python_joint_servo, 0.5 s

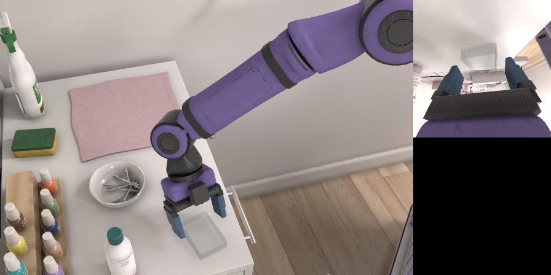R joints 78 72 16 63 6 65 -134, 539 -736 44, 23 39 -89, -87 50 0, 84. Camera 1002 -465 838, -61 -33 -72, -49 87 1
arm.servo_j([1.360, 1.250, 0.274, 1.091, 0.104, 1.128, -2.340])
arm.gripper.move(0.084)

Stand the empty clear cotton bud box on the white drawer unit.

arm.servo_j([1.369, 1.148, 0.285, 1.132, 0.109, 1.185, -2.312])
arm.gripper.move(0.092)
